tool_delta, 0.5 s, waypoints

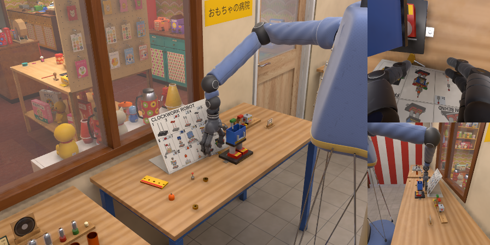R 114 943 1680, 0 100 0, -68 0 -73, 84, tips 0 -54 177, 15 53 178, -15 53 178. Base. Camera 1000, -2 42 91, 100 5 0

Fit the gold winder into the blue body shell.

R499499522500499500501t500500500i500500500m500500500 B500500500
